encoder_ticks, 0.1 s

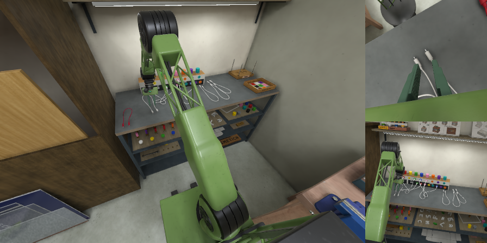R joints -9 45 90 8 69 -166, 829 145 52, -41 6 -91, 17 99 -1, 28. Torso joints 584. Base. Camera 17 169 647, 67 -23 -71, -32 -95 0
1951,2556,3073,2135,2833,159,28,584,0,0,2048

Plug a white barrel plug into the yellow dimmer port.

1939,2563,3093,2140,2840,132,28,584,0,0,2048
